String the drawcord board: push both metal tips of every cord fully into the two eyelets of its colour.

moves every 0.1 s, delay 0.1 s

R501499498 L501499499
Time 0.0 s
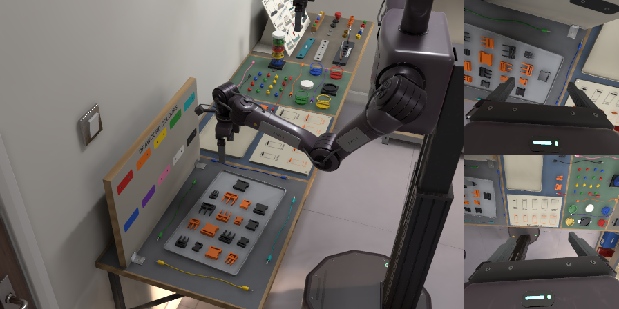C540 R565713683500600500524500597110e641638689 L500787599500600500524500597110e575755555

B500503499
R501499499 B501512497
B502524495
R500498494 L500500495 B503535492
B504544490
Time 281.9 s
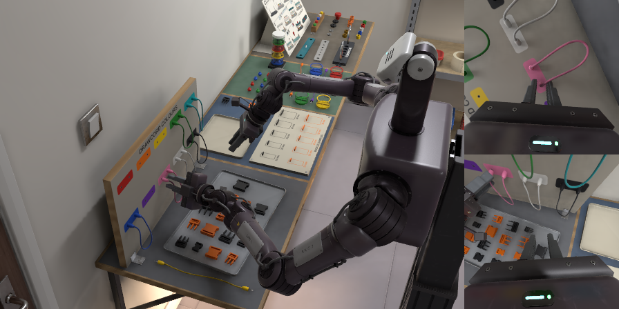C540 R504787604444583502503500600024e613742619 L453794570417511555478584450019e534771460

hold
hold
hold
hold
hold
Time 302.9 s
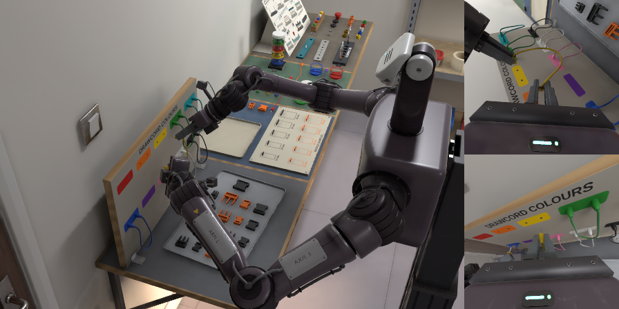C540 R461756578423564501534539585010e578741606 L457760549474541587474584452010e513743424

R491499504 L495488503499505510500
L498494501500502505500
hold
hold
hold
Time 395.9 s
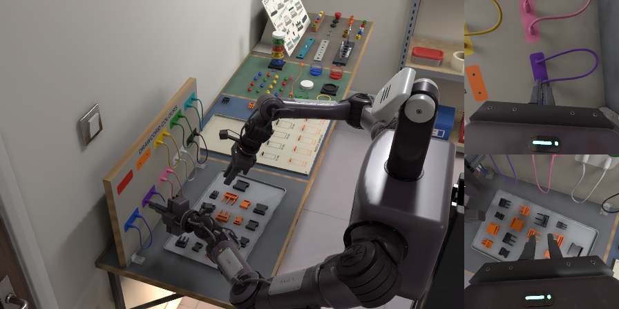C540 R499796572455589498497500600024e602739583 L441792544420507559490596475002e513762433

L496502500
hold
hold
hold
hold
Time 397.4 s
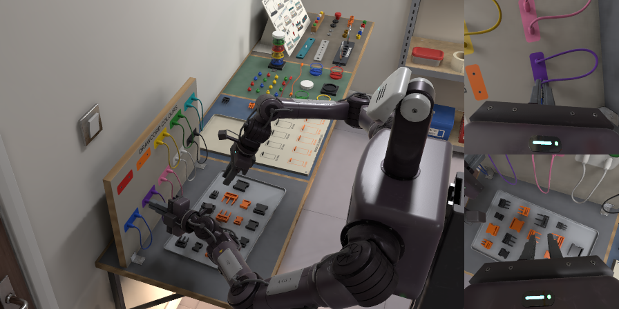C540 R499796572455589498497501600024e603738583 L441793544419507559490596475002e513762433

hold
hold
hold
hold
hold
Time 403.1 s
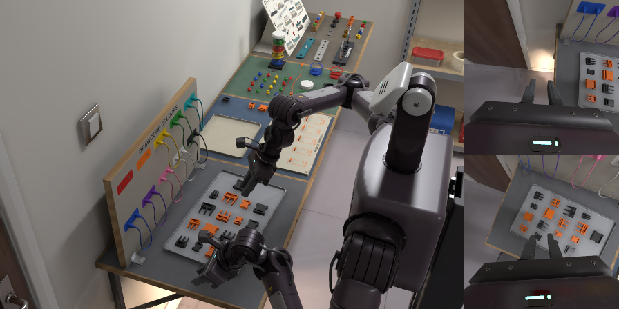C540 R513779543456590497493500600024e596725593 L480788471442579523536500593023e546779389

B499469499
B500465500
B499461500
B499458500
B499455500
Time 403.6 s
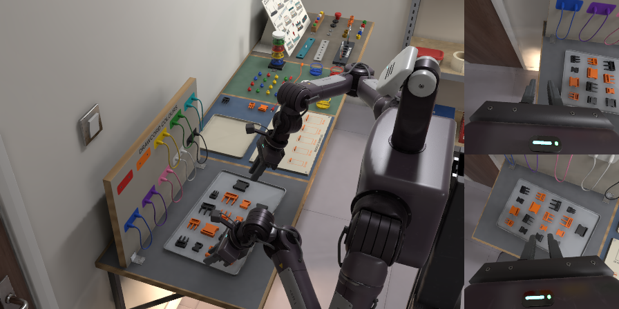C540 R521779562456590497493500600024e605725612 L488788490443579523536500593023e554779407

B499451500
B499448499
B499446499
B499443500
B499441500
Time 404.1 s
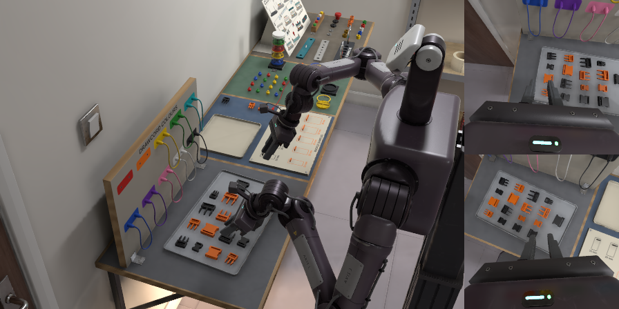C540 R533779588456590497493500600024e617725638 L500788516443579523536500593023e565779434

B499439499
B499437499
B499435500
B499434500
B498433499
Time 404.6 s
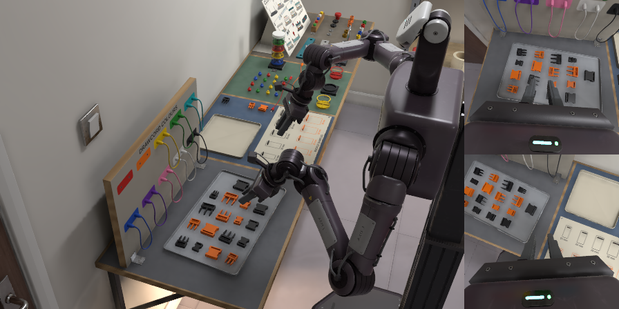C540 R547779621456590497493500600024e631725671 L514788549443579523537500593023e579779466

B498432499
B499431500
B499431500
B499432499
B498433499
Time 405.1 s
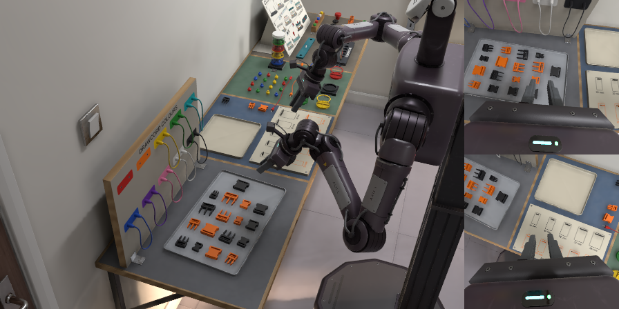C540 R563779656456590497493500600024e647725706 L529788584443579523537500593023e595779501

B498433500
B499434500
B499435499
B499436499
B499438500
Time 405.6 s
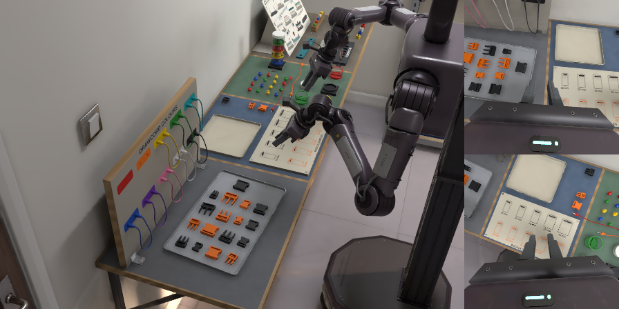C540 R578779690456590497494500600024e662725739 L544788618443579523537500593023e610779535

B499440500
B499442499
B499444499
B499447500
B499451500
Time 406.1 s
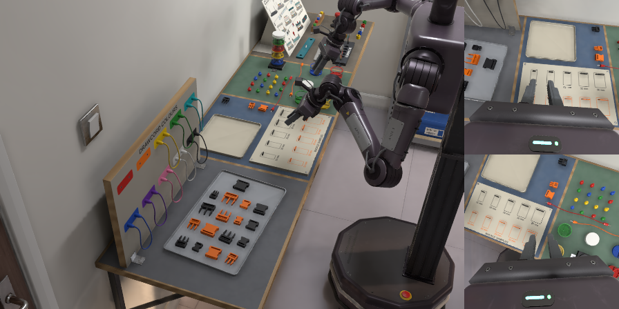C540 R591779719456590497494500600024e676725768 L558788647443579523537500593023e622779564

B499454500
B499457500
B499460500
B499464499
B499468499
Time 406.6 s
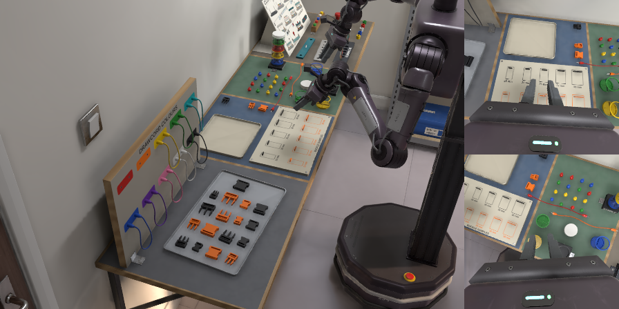C540 R601779740456590497494500600024e685725789 L567788668443579523537500593023e632779585

B499472500
B500475500
B500479500
B500484500
B499489500
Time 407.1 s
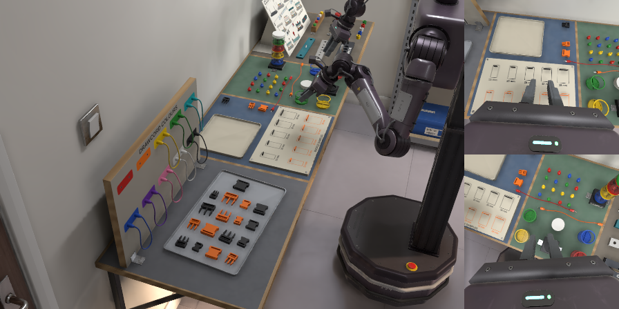C540 R606779752456590497494500600024e691725801 L573788680443579523537500593023e637779597

B500493500
hold
hold
hold
hold
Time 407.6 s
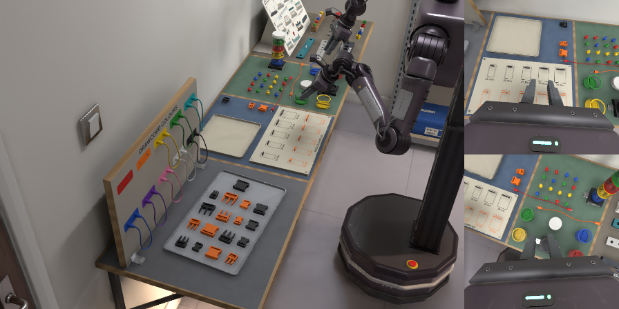C540 R607779753456590498494500600024e691725802 L573788681443579523537500593023e638779598

hold
hold
R497502500500496501500e501497500
R491506500500491501500e503495502
R485511500500484502500e505500502
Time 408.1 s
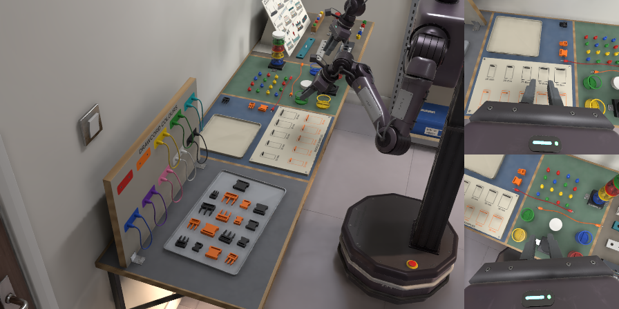C540 R605781753456590495487500599024e692724803 L573788682443579523537500593023e638779598

R479515501499478503500e501505499
R476518501499475503500
R475519501498473504500
R475519501498473504500
R476519501498473504500
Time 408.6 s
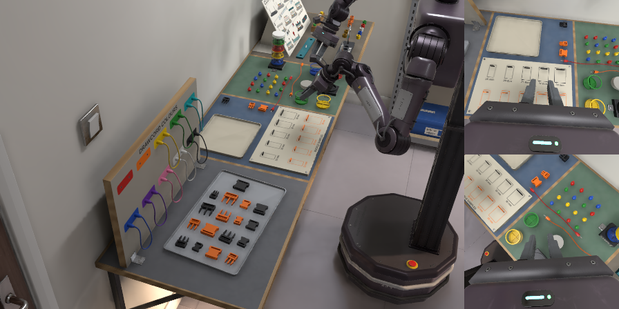C540 R592791755459587472444500583024e689728801 L573788682443579523537500593023e638779598

R476518500498472503500
R477518501498473503500
R477519501498473503500
R478520502497474502500
R482523502498479502500
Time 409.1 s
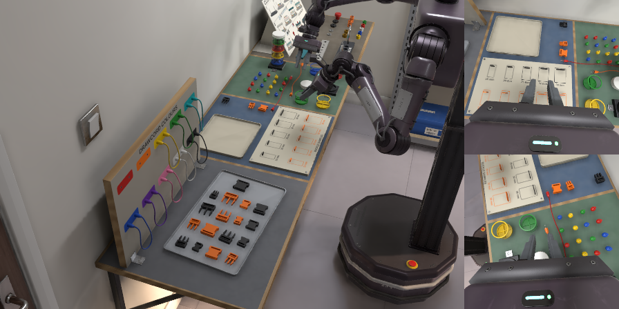C540 R579802756476583449410501544024e669730793 L573788682443579523537500593023e638779598

R487525502499484502500
R494521502499491501500
R498515501500497500500
R501509500501499500500
R501503500
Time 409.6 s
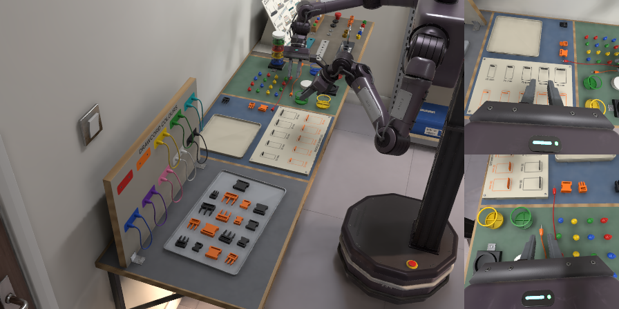C540 R574812757484582445404500528024e657731784 L573788681443579523537500593023e638779598

hold
hold
hold
R501506496
R501513492500501500500
R500522489499502500500
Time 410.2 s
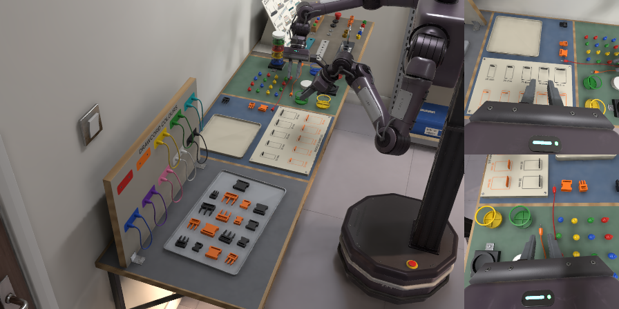C540 R574815756484582445404500529024e656733783 L573788682443579523537500593023e638779598

R499527488
R499526489
R500519493500501501500
R501512496
R502506499500501500476
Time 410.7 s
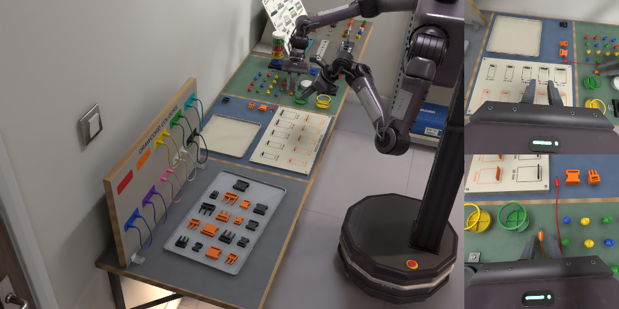C540 R573827751482581444405500531024e654739778 L573788681443579523537500593023e638779598

R502501500500500500500
R502500500
hold
hold
hold
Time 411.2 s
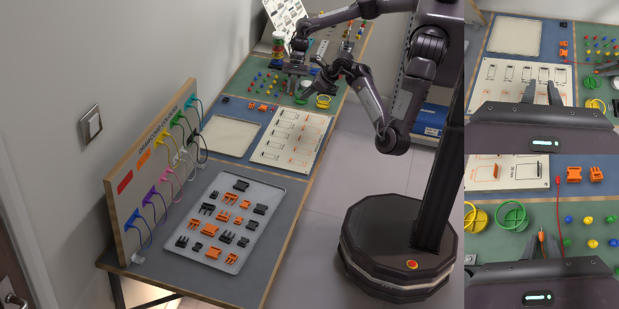C540 R573828751482581444405500531010e653739778 L573788681443579523537500593023e638779598

R501499499
R502494500
R502486501
R502473502
R503464502e506483514
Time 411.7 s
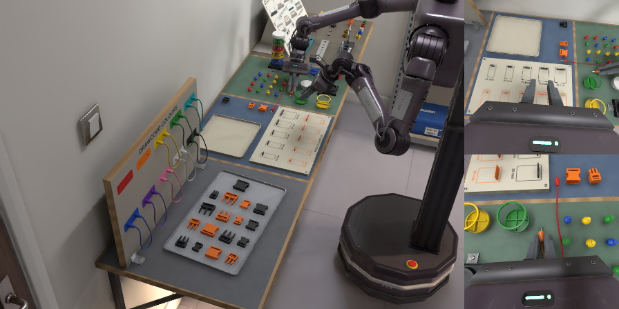C540 R573824751482581444405500531010e656737781 L573788682443579523537500593023e638779598

R503458503499503500500
R503454502498506500500
R503450502496512502500
R503448502494518503500
R503446503493521503500
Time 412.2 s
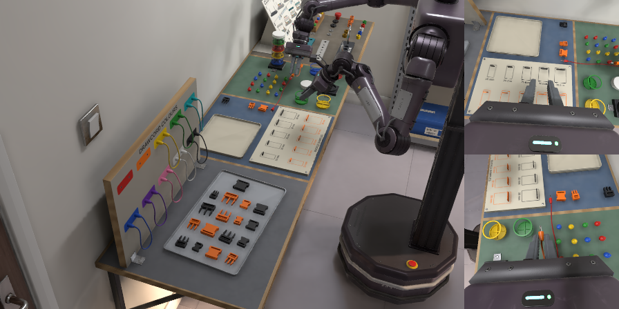C540 R574800753472579445410499544010e670731793 L573788681443579523537500593023e638779598

R503444503492523504500
R503444503493524505500e539494517
R503445503494524506500
R502444503494524506500
R503444504494524507500
